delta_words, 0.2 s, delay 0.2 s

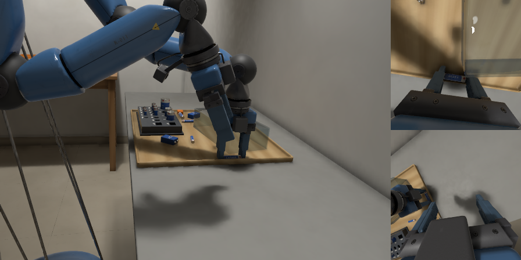R 71 183 591, 41 91 8, -7 12 -99, 94. L 116 322 764, 0 100 0, 98 0 22, 50. Base. Camera 1121, 2 32 95, 100 -7 0

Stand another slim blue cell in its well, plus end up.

R right 0 L up 2 tipaway 0 close 10 B500500500
